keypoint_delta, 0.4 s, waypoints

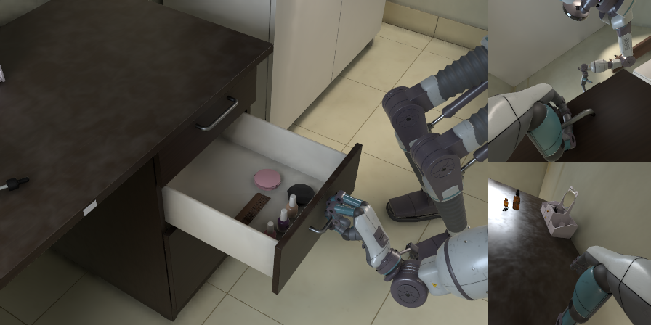R -168 581 1356, 0 100 0, -98 0 -21, 119, tips 21 -14 152, 30 130 154, 6 130 155. L 197 1026 943, -82 18 55, 15 98 -9, 0, tips 24 -49 134, 30 -63 134, 9 -54 84. Camera 1108, 1 68 73, 100 -1 0

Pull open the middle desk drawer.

R501500500499499499499499500 L511498492499500501499500501t502486490i501509493m500499496
